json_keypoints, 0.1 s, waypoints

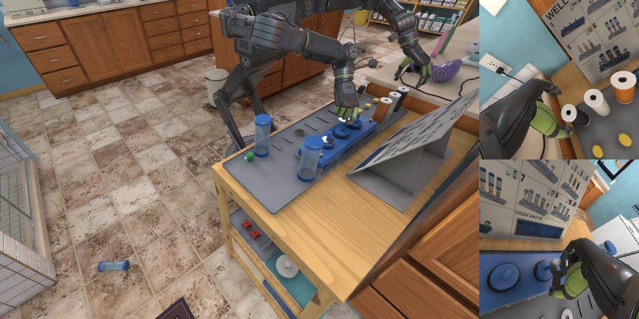R 548 -105 892, 1 -1 -100, 81 -58 1, 22, tips 16 21 107, 17 72 108, 6 45 63, -10 43 56, -22 42 51. L 582 285 930, 4 -1 -100, -100 1 -4, 73, tips 15 -2 125, 24 -91 125, 6 -91 125, -10 -41 66, -21 -39 60. Base. Camera 862 -816 1379, -57 42 -70, 62 78 -3
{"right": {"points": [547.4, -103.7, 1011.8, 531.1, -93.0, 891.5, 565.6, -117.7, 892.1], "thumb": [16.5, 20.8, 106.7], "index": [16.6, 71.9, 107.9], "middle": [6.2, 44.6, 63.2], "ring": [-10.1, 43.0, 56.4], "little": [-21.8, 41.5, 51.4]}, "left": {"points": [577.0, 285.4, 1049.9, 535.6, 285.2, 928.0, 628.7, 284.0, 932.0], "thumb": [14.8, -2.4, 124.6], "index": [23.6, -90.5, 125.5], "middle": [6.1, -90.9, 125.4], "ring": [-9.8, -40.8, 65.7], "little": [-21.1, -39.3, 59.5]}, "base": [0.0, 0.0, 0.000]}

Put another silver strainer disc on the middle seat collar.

{"right": {"points": [553.1, -99.3, 1011.8, 543.7, -92.4, 891.5, 566.0, -108.1, 892.0], "thumb": [16.5, 27.3, 104.5], "index": [17.9, 64.0, 105.0], "middle": [6.2, 44.8, 63.7], "ring": [-10.2, 43.2, 56.1], "little": [-21.4, 41.5, 51.3]}, "left": {"points": [576.7, 283.8, 1050.3, 535.2, 283.9, 928.4, 628.3, 283.1, 932.3], "thumb": [14.9, -2.5, 124.6], "index": [23.6, -90.3, 125.5], "middle": [6.1, -90.7, 125.4], "ring": [-9.9, -40.7, 64.8], "little": [-21.6, -39.5, 59.5]}, "base": [0.1, 0.1, 0.000]}
